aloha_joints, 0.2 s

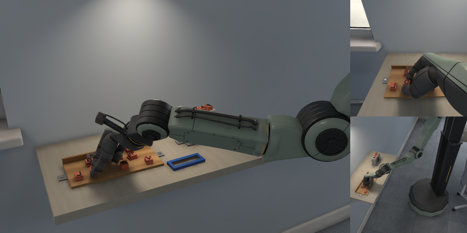R joints -22 28 69 -33 -59 93, 791 204 27, 43 33 -84, 62 -79 1, 12, tips 20 34 149, 20 78 150, 8 52 89, -13 48 80. Torso joints 715. Base. Camera 252 764 511, 44 -80 -41, -87 -49 1
[-0.390, 0.483, 1.198, -0.572, -1.038, 1.622, 0.10, 0.020, 0.034, 0.149, 0.020, 0.078, 0.150, 0.008, 0.052, 0.089, -0.013, 0.048, 0.080, 0.715, 0.000, 0.000, 0.000]

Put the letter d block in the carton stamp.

[-0.390, 0.485, 1.193, -0.575, -1.036, 1.625, 0.07, 0.019, 0.039, 0.149, 0.021, 0.074, 0.150, 0.008, 0.052, 0.090, -0.013, 0.048, 0.079, 0.715, 0.000, 0.000, 0.000]
